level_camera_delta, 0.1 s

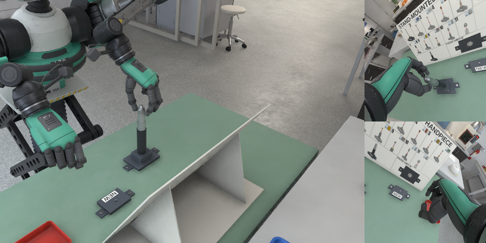R -222 503 568, 6 100 3, 77 -3 -64, 11, tips 17 28 106, 17 66 107, 7 44 74, -10 40 66, -21 40 59. L -82 474 777, -1 100 -1, -94 0 34, 26, tips 15 -27 125, 24 -67 125, 6 -68 126, -10 -41 61, -22 -40 55. Base. Camera 656, 3 55 84, 100 -6 0

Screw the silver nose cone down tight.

R500500500500500500499t500500499i500500500m500500499r500500500l499500500 L499500499500501500491t500494500i500505500m500506500r500501505l501501504 B500500500
